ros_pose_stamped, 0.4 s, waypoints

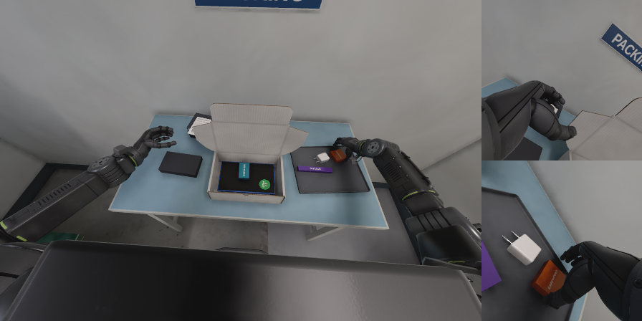R 590 -421 47, 11 -10 -99, 94 35 7, 71, tips 13 -1 104, 18 81 105, 4 85 105, -11 85 102, -23 82 89. L 480 264 237, 41 -88 -26, -91 -42 0, 44, tips 12 -12 105, 18 -68 105, 3 -68 105, -10 -69 102, -24 -70 92. Base. Head 4 58. Camera 122 4 681, 53 3 -85, 6 -100 0
right_pose: {position: {x: 0.5899, y: -0.4207, z: 0.0467}, orientation: {x: 0.571, y: 0.817, z: -0.010, w: 0.074}}
right_gripper: {position: 0.0714}
right_thumb: {thumb_x: 0.0131, thumb_y: -0.0013, thumb_z: 0.1041}
right_index: {index_x: 0.0180, index_y: 0.0806, index_z: 0.1053}
right_middle: {middle_x: 0.0037, middle_y: 0.0848, middle_z: 0.1051}
right_ring: {ring_x: -0.0107, ring_y: 0.0849, ring_z: 0.1022}
right_little: {little_x: -0.0234, little_y: 0.0821, little_z: 0.0888}
left_pose: {position: {x: 0.4796, y: 0.2637, z: 0.2367}, orientation: {x: 0.668, y: -0.426, z: 0.514, w: 0.328}}
left_gripper: {position: 0.0436}
left_thumb: {thumb_x: 0.0125, thumb_y: -0.0115, thumb_z: 0.1046}
left_index: {index_x: 0.0176, index_y: -0.0675, index_z: 0.1051}
left_middle: {middle_x: 0.0034, middle_y: -0.0679, middle_z: 0.1052}
left_ring: {ring_x: -0.0104, ring_y: -0.0685, ring_z: 0.1018}
left_little: {little_x: -0.0235, little_y: -0.0696, little_z: 0.0917}
base: {forward: 0.0000, left: 0.0000, turn_left: 0.000}
head: {pan: 0.064, tilt: 1.009}

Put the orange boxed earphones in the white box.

right_pose: {position: {x: 0.5915, y: -0.4217, z: 0.0213}, orientation: {x: 0.571, y: 0.817, z: -0.011, w: 0.075}}
right_gripper: {position: 0.0528}
right_thumb: {thumb_x: 0.0125, thumb_y: 0.0099, thumb_z: 0.1042}
right_index: {index_x: 0.0179, index_y: 0.0720, index_z: 0.1053}
right_middle: {middle_x: 0.0037, middle_y: 0.0756, middle_z: 0.1050}
right_ring: {ring_x: -0.0106, ring_y: 0.0764, ring_z: 0.1022}
right_little: {little_x: -0.0233, little_y: 0.0728, little_z: 0.0916}
left_thumb: {thumb_x: 0.0126, thumb_y: -0.0112, thumb_z: 0.1046}
left_index: {index_x: 0.0176, index_y: -0.0677, index_z: 0.1051}
left_middle: {middle_x: 0.0034, middle_y: -0.0684, middle_z: 0.1051}
left_ring: {ring_x: -0.0104, ring_y: -0.0684, ring_z: 0.1018}
